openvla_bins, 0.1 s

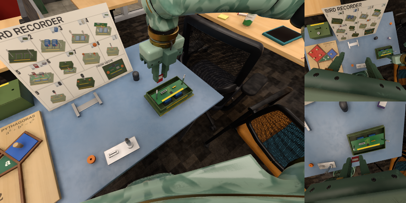R 26 -85 401, 0 54 84, 84 -46 30, 23. L -266 -149 137, -6 22 97, 98 -15 10, 64. Base. Camera 468, 0 -54 -84

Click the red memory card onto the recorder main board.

134 129 143 128 128 128 25 128 128 128 128 128 128 148 128 128 128
